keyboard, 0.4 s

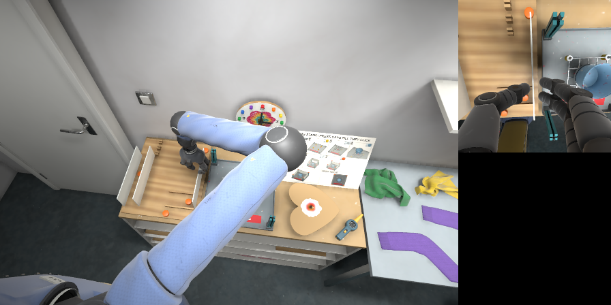R -159 1120 606, 4 100 4, 98 -3 -22, 16, tips 0 -20 177, 15 18 178, -15 19 178. Base. Camera 1312, 0 85 53, 100 0 0

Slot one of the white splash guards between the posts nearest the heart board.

> a1 f10 w7 i1 q4 l1
